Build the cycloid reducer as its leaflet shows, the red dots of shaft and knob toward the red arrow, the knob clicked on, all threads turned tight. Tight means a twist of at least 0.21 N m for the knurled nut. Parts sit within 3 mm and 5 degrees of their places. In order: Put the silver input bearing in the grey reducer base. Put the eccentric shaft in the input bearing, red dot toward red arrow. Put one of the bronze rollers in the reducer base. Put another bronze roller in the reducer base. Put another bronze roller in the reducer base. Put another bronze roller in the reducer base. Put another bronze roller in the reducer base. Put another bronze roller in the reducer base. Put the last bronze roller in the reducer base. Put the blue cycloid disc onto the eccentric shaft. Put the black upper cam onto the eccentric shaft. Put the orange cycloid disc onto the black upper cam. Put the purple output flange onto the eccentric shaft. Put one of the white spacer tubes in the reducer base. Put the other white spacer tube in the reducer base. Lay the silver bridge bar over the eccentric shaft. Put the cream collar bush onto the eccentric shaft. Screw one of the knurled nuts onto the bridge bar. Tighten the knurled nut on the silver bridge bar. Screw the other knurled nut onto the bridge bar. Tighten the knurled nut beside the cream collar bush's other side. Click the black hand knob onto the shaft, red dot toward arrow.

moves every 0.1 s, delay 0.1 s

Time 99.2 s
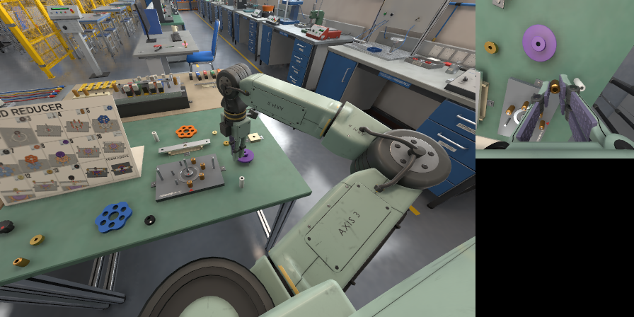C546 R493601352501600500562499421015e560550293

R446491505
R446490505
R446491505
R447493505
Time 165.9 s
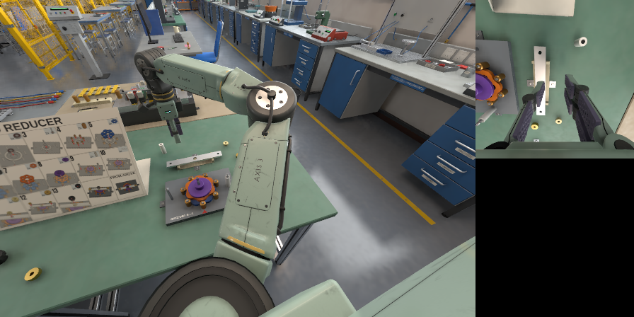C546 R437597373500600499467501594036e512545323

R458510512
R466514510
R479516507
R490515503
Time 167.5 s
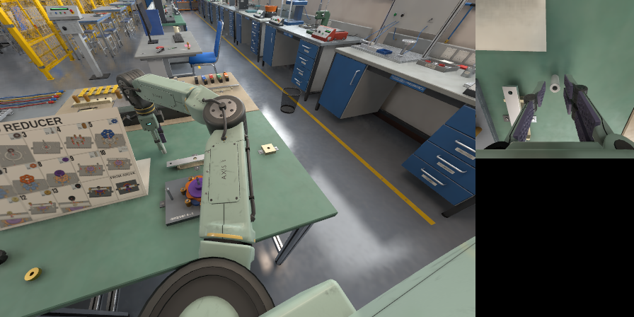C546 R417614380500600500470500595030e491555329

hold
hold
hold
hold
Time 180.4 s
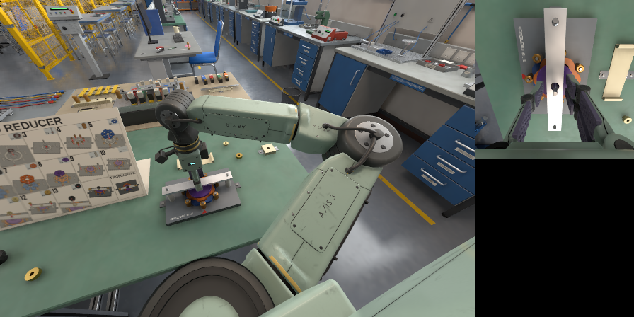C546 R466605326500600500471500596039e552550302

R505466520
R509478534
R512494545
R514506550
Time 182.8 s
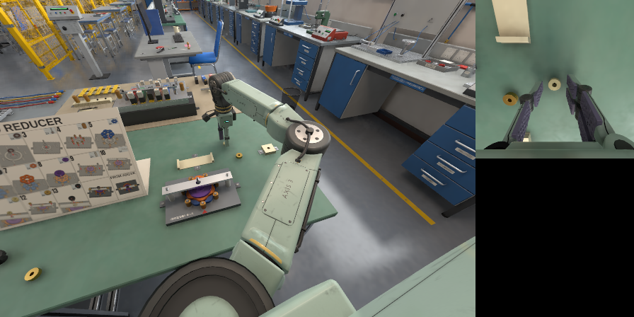C546 R484620392500600500471500596042e536564318

R500503500
hold
R500499500500500500471
hold
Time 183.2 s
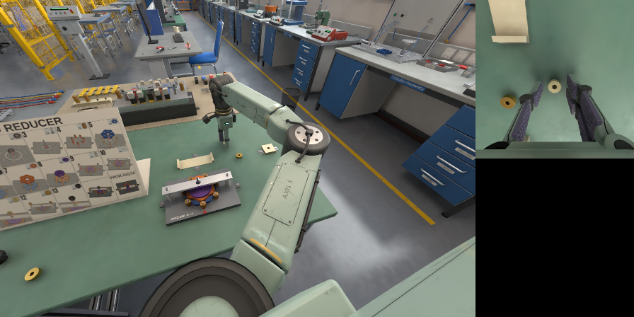C546 R484621392500600500471500596042e536565318

R500500500
hold
hold
hold
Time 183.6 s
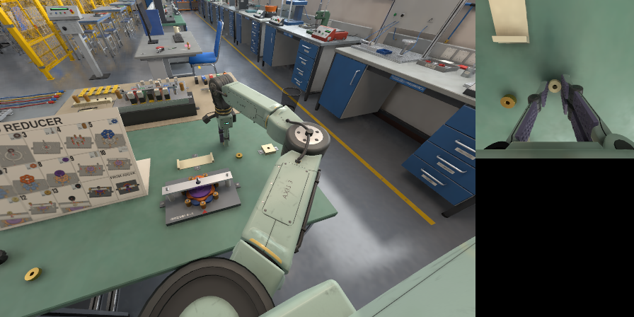C546 R484621392500600500471500596022e536565318

hold
hold
hold
hold
R499489497
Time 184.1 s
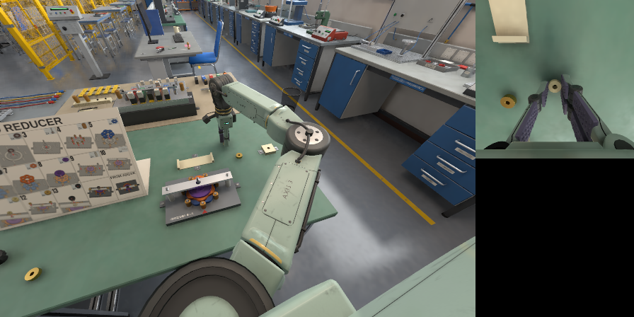C546 R484621392500600500471500596022e536565318

R498477492
R494470479
R491470466
R489474456
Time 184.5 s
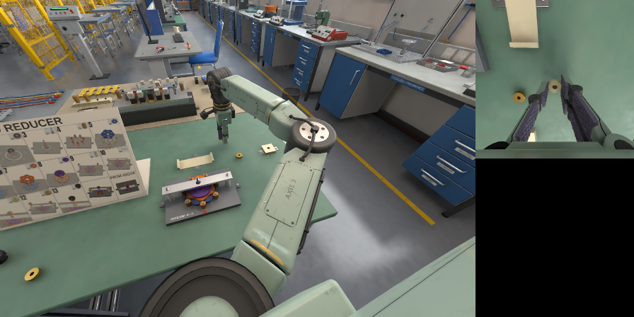C546 R483613387500600500471500596022e538561316

R487478451
R486482450
R486483448
R486483448
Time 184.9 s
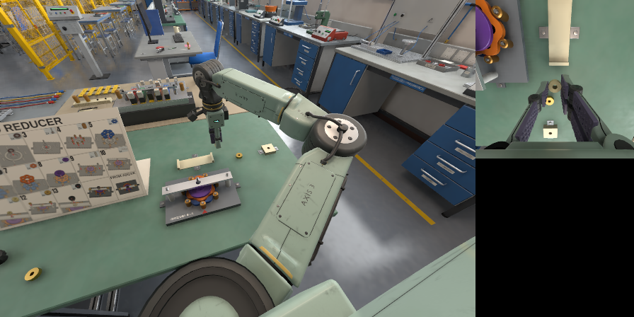C546 R477603367500600501471499596022e546554309

R486483449
R486483448
R486484448
R487488452
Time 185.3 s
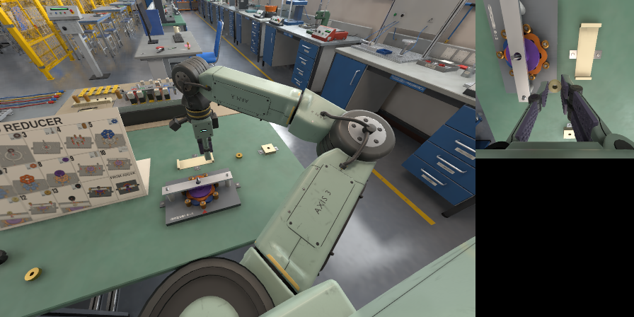C546 R471595344500600501471499596022e550549303

R488495458
R492504472
R496511486
R498509495
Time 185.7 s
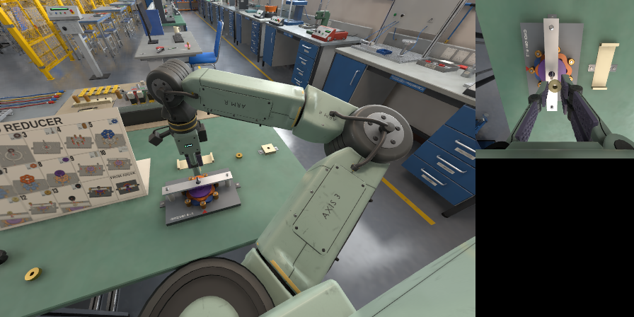C546 R466592328500600501471499596022e551545300

R499503499
hold
hold
R500502500
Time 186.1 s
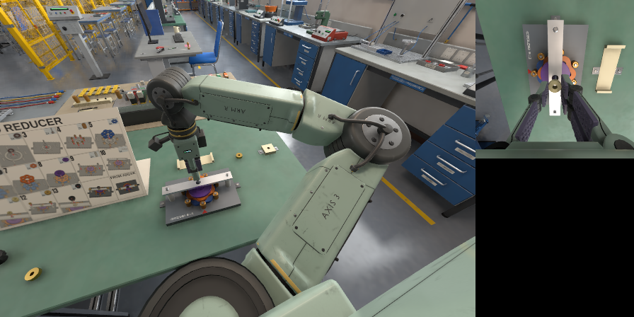C546 R466595326500600500471500596022e552546301

R500505500
R500506500
R500505500
hold
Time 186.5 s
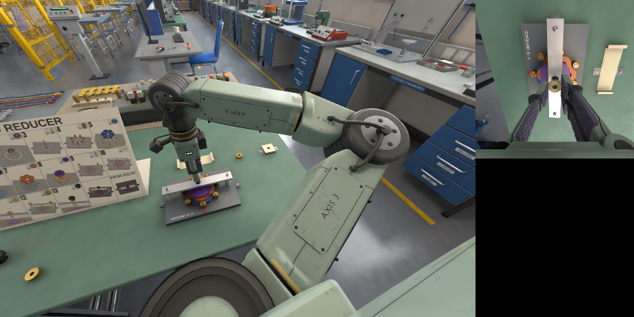C546 R466597326500600500471500596022e552547301

hold
hold
R500507500
R500513500
R499514500
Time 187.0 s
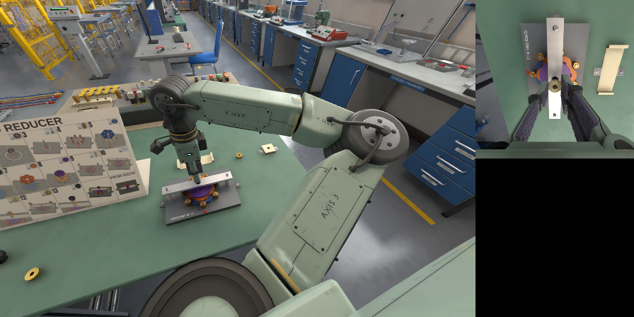C546 R466599326500600500471500596022e552548301

R500511500
R500506500
hold
hold
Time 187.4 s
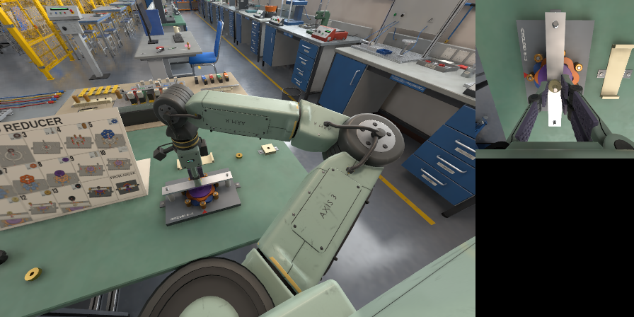C546 R466604326500600500471500596022e552550302

R500501500
R500503500500500500511
hold
hold
hold
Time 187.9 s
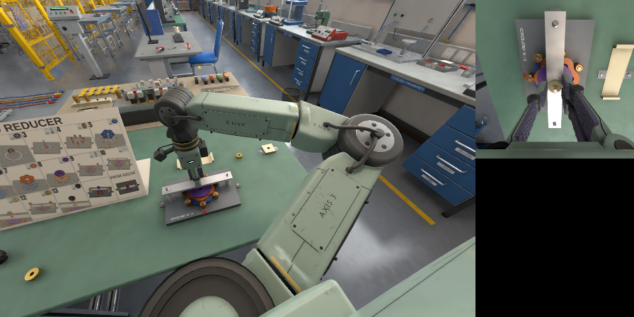C546 R466604326500600500471500596028e552550302

hold
hold
R500490500
R502479501500500500513
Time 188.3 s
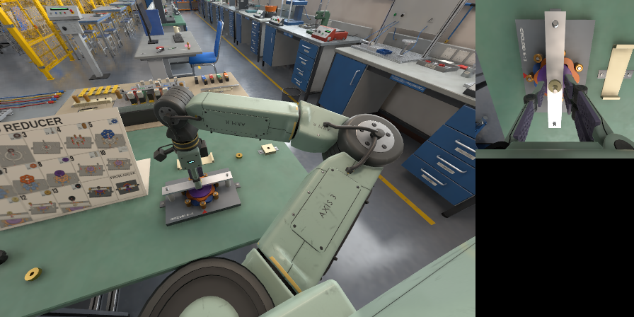C546 R466604326500600500471500596033e552550302

R509473511500497500500
R516476523500493500500
R523489533500486500500
R527503539500478500500
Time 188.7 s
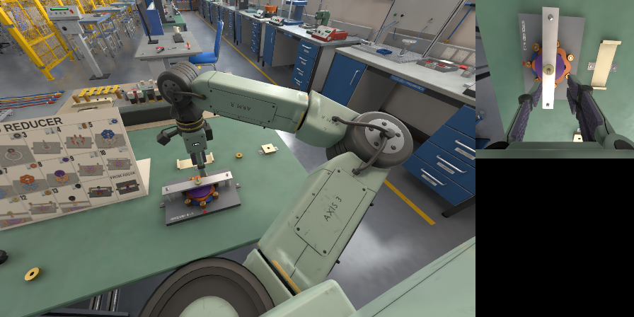C546 R469594331500600500467500594045e553548300

R529511540500472499500e506509497
R529513541501467499500e505506497
R529512541501466500500e503503498
R530514542501465500500e501502500
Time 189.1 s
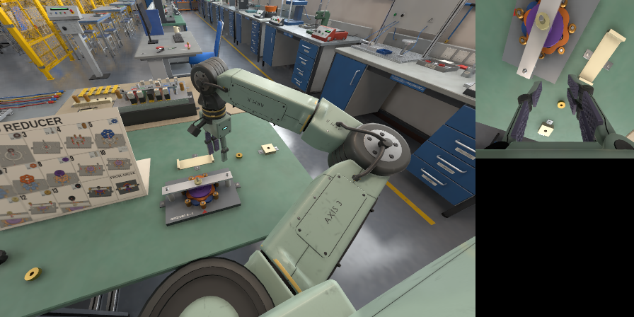C546 R483598350500600500427500568046e556554299

R528516540501469499500e499508504
R527519539501472499500
R523524533501480500500
R517527523501488500500
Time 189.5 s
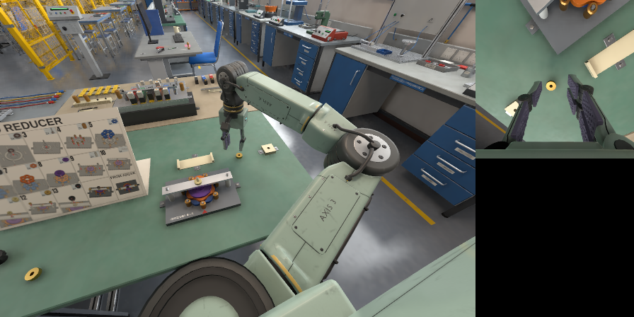C546 R496605367500600499405500530046e556557301

R509524513
R503518506
R500509502
hold
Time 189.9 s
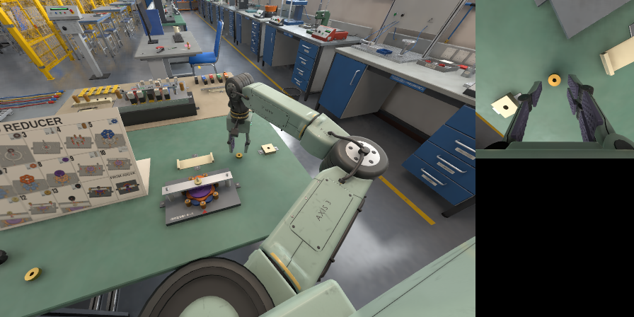C546 R499614372500600499403500524046e556563303

hold
hold
R501509499
R501517499
R500519500
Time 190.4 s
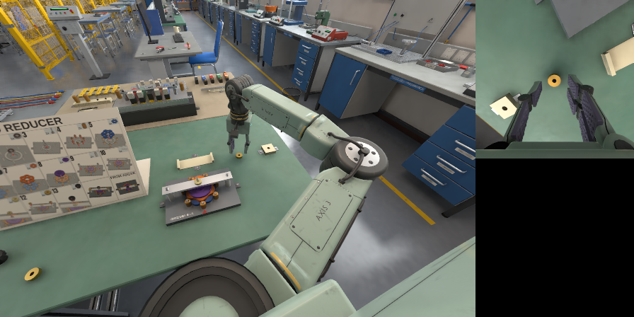C546 R499616372500600500403500524046e556564302

R500515500
R500509500
hold
hold
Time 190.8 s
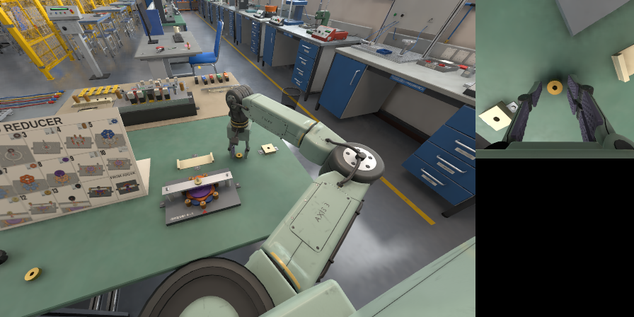C546 R500622372500600500403500524046e557568302

R500500499500499500471
hold
R500500500
hold
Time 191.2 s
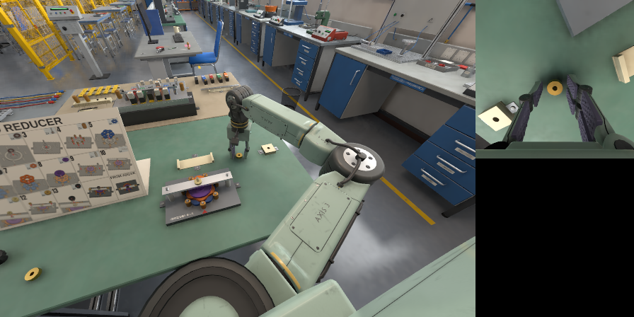C546 R500623372500600500403500523040e557568302

hold
hold
hold
hold
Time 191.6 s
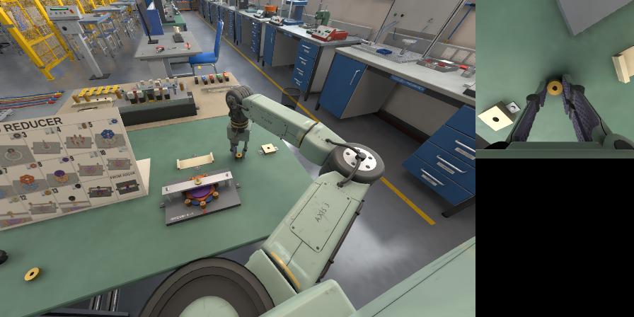C546 R500623372500600500403500523026e557568302

hold
hold
R499489498
R498476495500497500500
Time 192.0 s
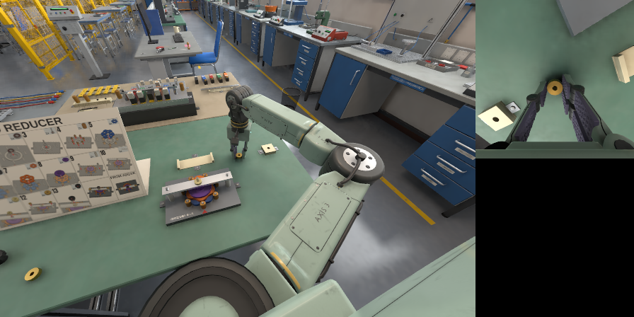C546 R500623372500600500403500523026e557568302

R496467485500487500500
R494463473500477500500
R491466463500466500500
R489472457500457499500
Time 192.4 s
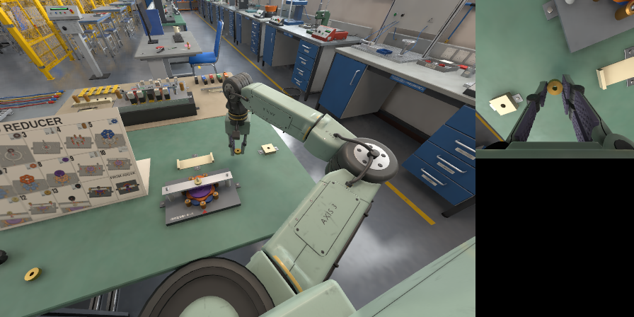C546 R498609365500600501400500504026e558561299

R488477452499454499500e510482481
R488481450498457500500e510484481
R488487454499468500500e509496486
R489495460499479500500e508500489
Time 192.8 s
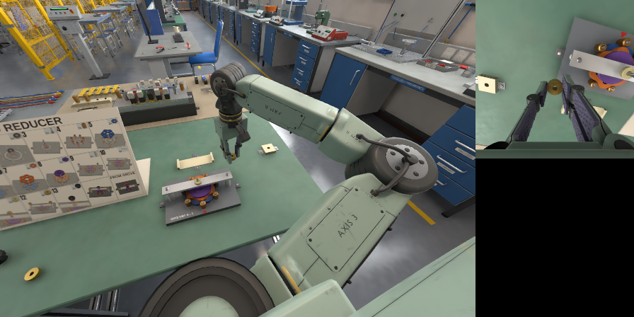C546 R492599345500600501418501443026e563555291

R493505473498489500500e505503494
R497511487
R499509496
hold
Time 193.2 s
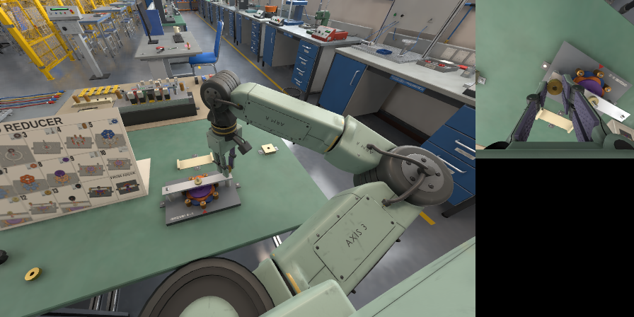C546 R489599333501600501431501428026e565557288

hold
hold
R500502500
R500505500
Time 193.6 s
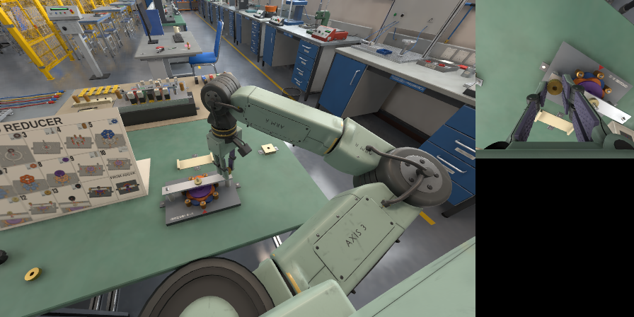C546 R489601333500600500431500428026e565557288

R500506500
R500505500
R500503500
hold
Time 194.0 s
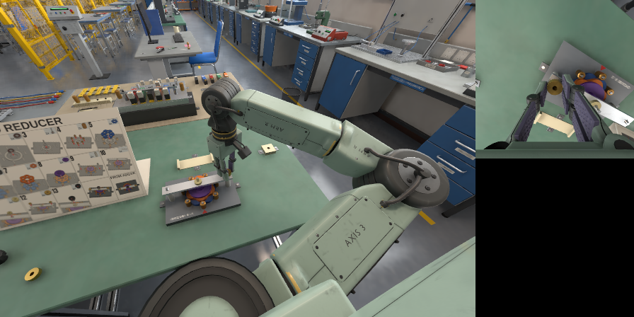C546 R489603333500600500431500428026e566558288

hold
R500501500500524500500
R500501500500549500500
R500501500500557500500
R500501500500558500500e499475489
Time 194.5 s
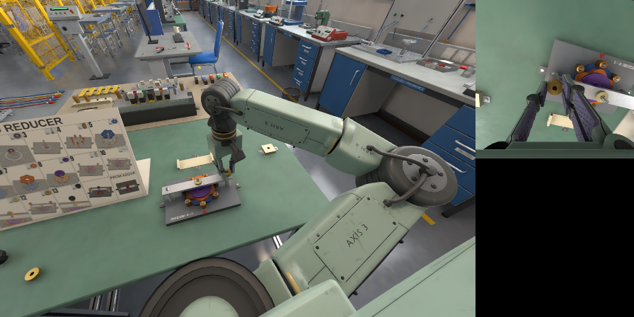C546 R489603333500600500410500457026e566555287

R500501500500558500500
R500501500500558500500e498486494
R500501500501558500500e500495497
R500501500500558500500e500499499
